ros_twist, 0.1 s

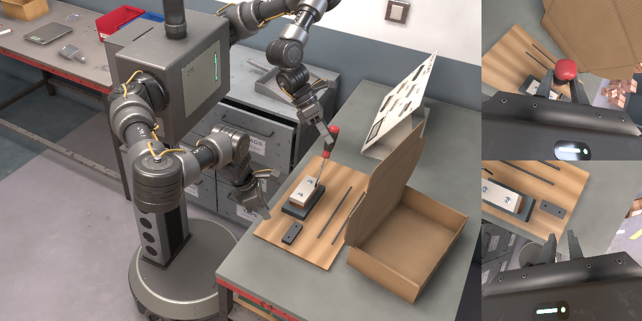R 463 -224 148, 36 22 -90, 53 -85 1, 22. L 541 38 257, 66 -10 -74, 28 -88 37, 32. Base. Camera 813 -1037 1114, -35 66 -66, 88 47 0

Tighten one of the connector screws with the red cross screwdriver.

right_twist: {linear: {x: 0.000, y: 0.000, z: 0.000}, angular: {x: 0.00, y: 0.00, z: 0.00}}
right_gripper: {position: 0.022}
left_twist: {linear: {x: -0.050, y: -0.013, z: 0.004}, angular: {x: 0.46, y: -0.19, z: -0.48}}
left_gripper: {position: 0.020}
cmd_vel: {linear: {x: 0.000, y: 0.000}, angular: {z: 0.00}}
